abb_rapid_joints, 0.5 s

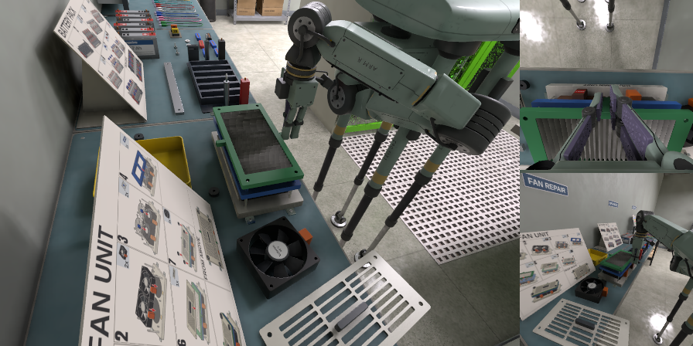R joints -96 107 54 130 53 104 135, 484 118 113, 0 0 -100, -1 100 0, 11. Torso joints 566. Base. Camera 769 623 513, -29 -65 -70, -94 31 9
MoveAbsJ [-95.7,106.7,53.7,130.1,52.8,104.4,134.7], vmax, fine, tool0;
g_MoveTo 11.1;
Set_torso [566.2];
Set_base [0.0,0.0,0.0];

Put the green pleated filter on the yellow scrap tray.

MoveAbsJ [-95.7,108.4,51.7,127.6,50.8,105.7,135.4], vmax, fine, tool0;
g_MoveTo 0.0;
Set_torso [567.3];
Set_base [-0.2,0.0,0.0];
